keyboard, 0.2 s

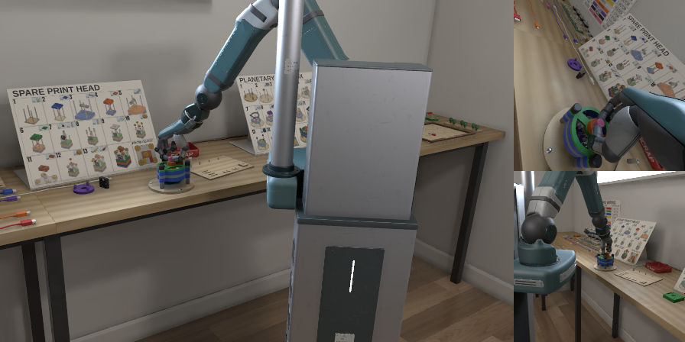R -232 483 1436, 0 100 0, -92 0 40, 4, tips 18 33 106, 18 59 108, 6 45 63. Base. Camera 558, 1 33 94, 100 -4 0

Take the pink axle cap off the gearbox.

> r4 x4
